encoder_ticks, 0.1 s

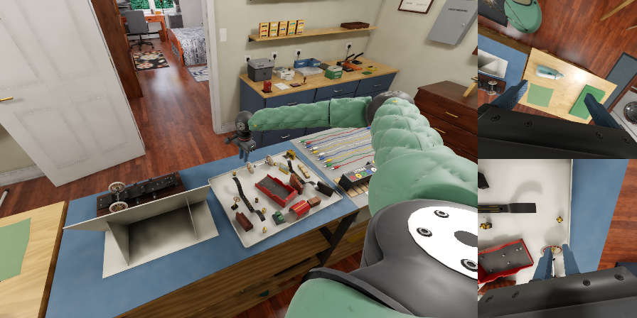R joints 74 64 -95 93 -99 70 -65, 759 -497 110, 1 0 -100, 99 11 1, 20. L joints 36 113 -17 113 116 -101 15, 470 650 656, 0 0 -100, 0 100 0, 110. Torso joints 883. Base. Head -34 41. Camera 130 -46 790, 62 -42 -66, -56 -83 0
2889,2773,962,3109,922,2842,1313,20,2455,3335,1855,3335,3366,903,2221,110,883,0,0,2048,1664,2518

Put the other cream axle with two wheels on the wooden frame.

2876,2809,970,3091,930,2837,1338,20,2453,3334,1857,3335,3366,903,2221,110,883,0,0,2048,1664,2518
